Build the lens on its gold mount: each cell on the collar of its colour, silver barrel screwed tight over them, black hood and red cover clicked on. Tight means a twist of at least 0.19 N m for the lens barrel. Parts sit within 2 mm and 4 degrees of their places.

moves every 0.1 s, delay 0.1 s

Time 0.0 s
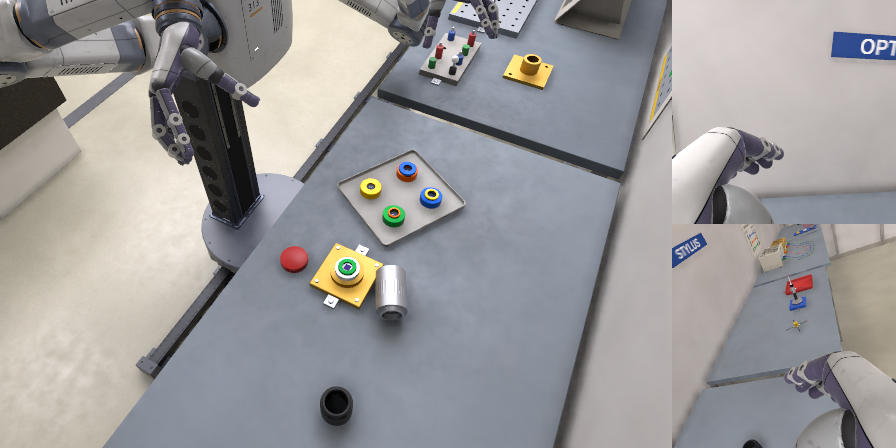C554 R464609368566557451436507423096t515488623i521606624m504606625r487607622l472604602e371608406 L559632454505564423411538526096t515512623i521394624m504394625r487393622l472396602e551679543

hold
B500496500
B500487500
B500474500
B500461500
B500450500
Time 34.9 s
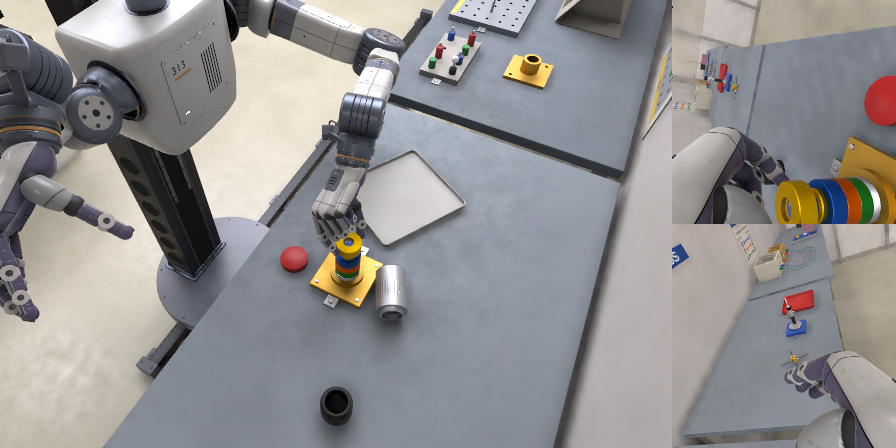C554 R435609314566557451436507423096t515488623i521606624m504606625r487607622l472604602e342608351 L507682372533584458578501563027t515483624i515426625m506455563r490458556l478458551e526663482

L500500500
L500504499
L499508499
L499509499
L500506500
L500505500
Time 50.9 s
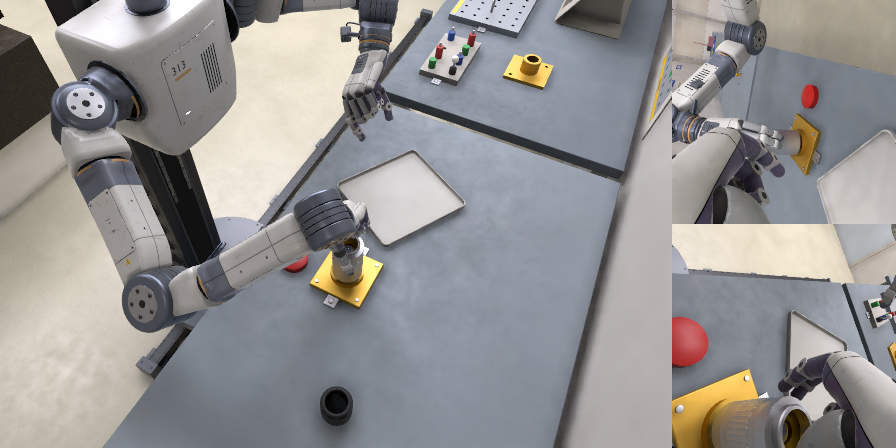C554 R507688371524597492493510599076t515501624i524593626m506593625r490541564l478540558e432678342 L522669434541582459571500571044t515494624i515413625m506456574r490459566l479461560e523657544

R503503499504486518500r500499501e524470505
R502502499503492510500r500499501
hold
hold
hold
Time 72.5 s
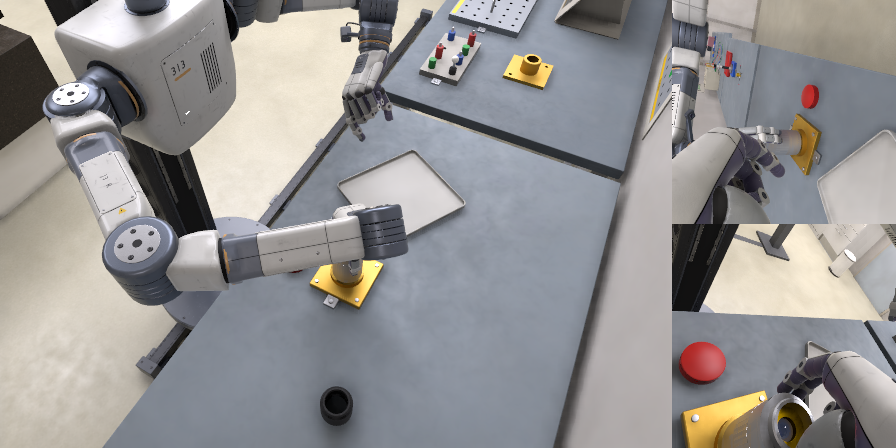C554 R507689371500600500475500597068t515505624i523588625m506589625r490541565l479539560e438643337 L522669434541582459571500571044t515494624i515413625m506456574r490459566l479461560e523657544

R500500500500501500500t500505500i500495500m500495500
Rt500504500i500495500m500495500
R500500499500501500500t500504500i500495500m500495500
Rt500504500i500495500m500495500
R500500500500501500500t499500500i500499500m500499500
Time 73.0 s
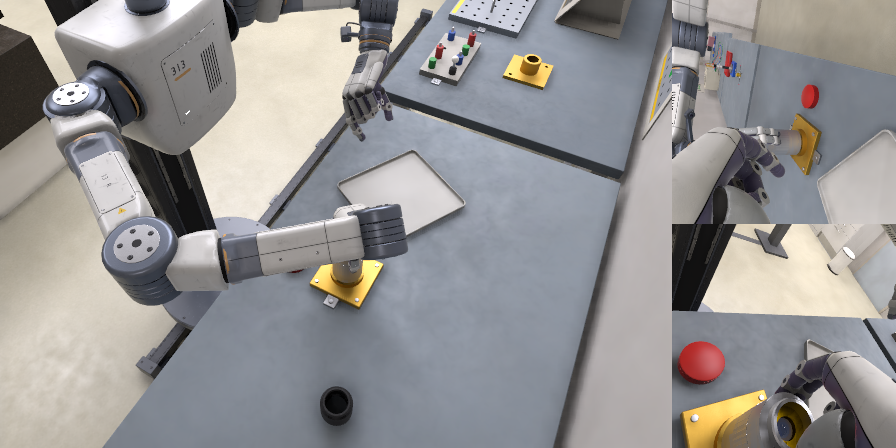C554 R508689371500600500477500597055t515511624i524581625m506581626r490541565l479539560e438643337 L522669434541582459571500571044t515494624i515413625m506456574r490459566l479461560e523657544

R500500500500503500500t500508500i500496500m500496499l500501499
R500500499500512500500t501517498i499492499m500492498r500500497l500500498
R500500499500524500500t502523497i499489499m500490498l501500497
R500500500500539500500r500500497l501500497e467498482
R500500500500550500500t502522496i499487498m500488497r500500497
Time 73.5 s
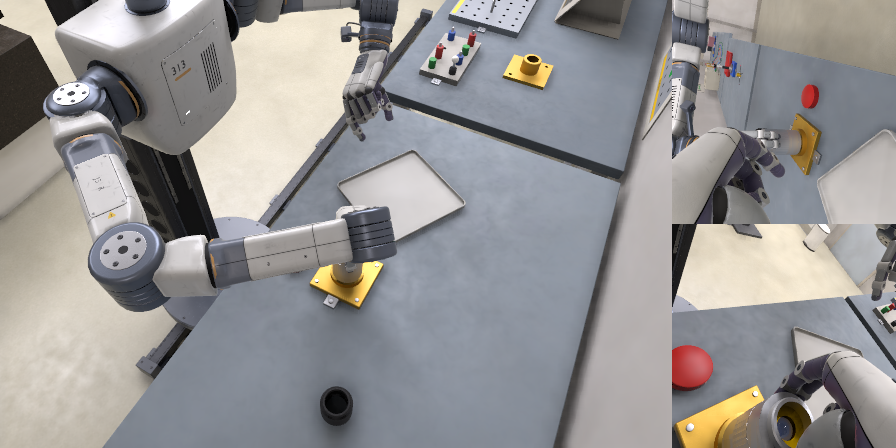C554 R508689371500600499499501600052t515513625i524580625m506580625r490541563l479539557e434644334 L522669434541582459571500571044t515494624i515413625m506456574r490459566l479461560e523657544

R500500500500555499500l500500498e456491482
R500500500500555499500r500500497l500500498
R500500500500552499500l500500498e467478491
R500500500500547499500r500501497l500501498
R500500500500545499500
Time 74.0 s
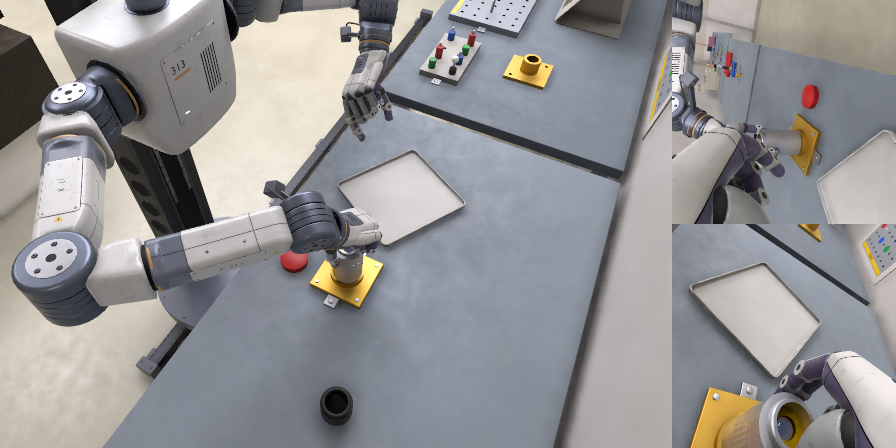C554 R508689371499600499578501563051t515513624i524579625m507580625r490541559l479539554e415638327 L522669434541582459571500571044t515494624i515413625m506456574r490459566l479461560e523657545

R500500500500543500500
R500500500500542500500t503523496r499501498l500501498e502496501
R500500500500544500500
R500500500500547499500
R500500500500550500500
